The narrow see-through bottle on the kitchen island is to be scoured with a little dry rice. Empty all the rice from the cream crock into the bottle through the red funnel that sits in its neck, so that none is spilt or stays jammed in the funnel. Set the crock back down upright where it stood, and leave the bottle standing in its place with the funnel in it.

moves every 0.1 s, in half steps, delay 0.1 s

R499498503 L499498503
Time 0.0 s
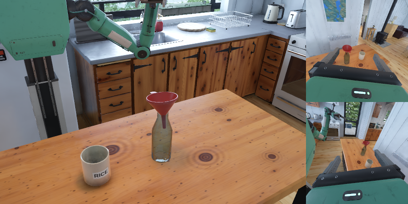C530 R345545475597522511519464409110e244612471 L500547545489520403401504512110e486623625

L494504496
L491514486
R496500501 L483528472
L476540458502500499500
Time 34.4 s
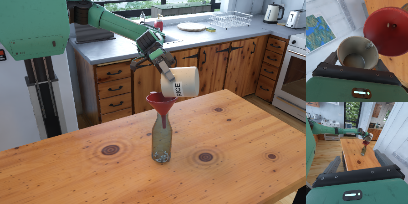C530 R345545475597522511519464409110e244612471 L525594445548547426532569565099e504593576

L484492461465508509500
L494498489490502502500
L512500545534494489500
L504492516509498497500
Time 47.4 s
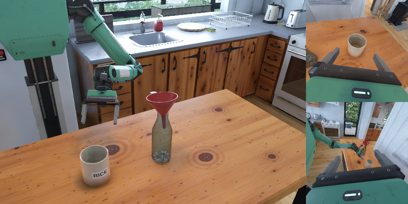C530 R345545475597522511519464409110e244612471 L454638449499556417400501502110e474638580

L500496504
hold
hold
hold
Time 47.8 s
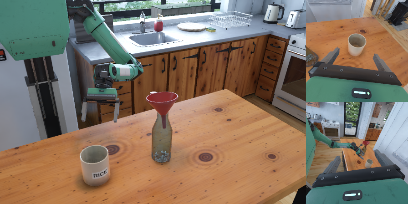C530 R345545475597522511519464409110e244612471 L454637450499556417400501502110e475638581

hold
hold
hold
hold
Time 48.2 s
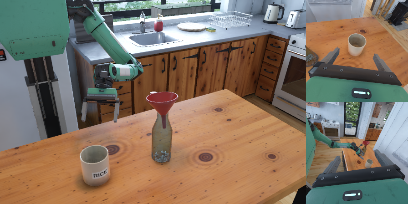C530 R345545475597522511519464409110e244612471 L454637450499556417400501502110e475638581

hold
hold
hold
hold
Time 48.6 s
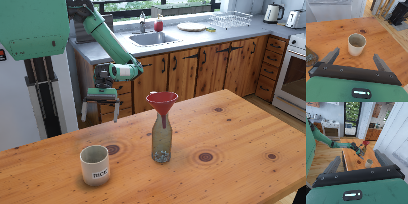C530 R345545475597522511519464409110e244612471 L454637450499556417400501502110e475638581

done
